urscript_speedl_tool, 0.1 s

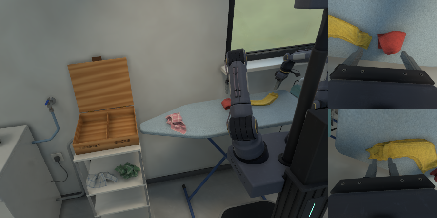R 736 795 1467, -20 98 9, -69 -8 -72, 28. L 420 750 1373, 1 100 0, -98 1 -21, 103. Base. Camera 1745, -4 53 85, 100 7 0

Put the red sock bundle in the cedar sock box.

speedl(in_tool([0.000, 0.000, 0.000, 0.00, 0.00, 0.00]), a=5) # right
rq_move(190) # right
speedl(in_tool([-0.004, 0.037, -0.004, 0.02, -0.05, -0.06]), a=5) # left
rq_move(0) # left
set_base([0.000, 0.000, 0.00])
